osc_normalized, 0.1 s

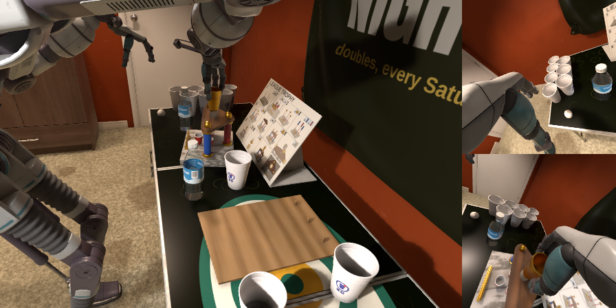R 580 180 260, 2 -1 -100, 60 80 1, 62, tips 22 17 153, 34 99 155, 9 99 154. L 314 580 285, 2 2 -100, -87 -50 -3, 119, tips 21 14 152, 30 -130 154, 6 -130 154. Base. Camera 333 -846 624, 26 81 -52, 96 -28 5

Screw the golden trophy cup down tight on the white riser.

[0.000, 0.000, 0.000, 0.001, 0.002, 0.117, -0.04, 0.000, 0.000, 0.000, 0.000, 0.000, 0.000, 0.000, 0.000, 0.000, 0.000, 0.000, 0.000, 0.000, 0.000, 0.000, -1.00, 0.000, 0.000, 0.000, 0.000, 0.000, 0.000, 0.000, 0.000, 0.000, 0.000, 0.000, 0.000]
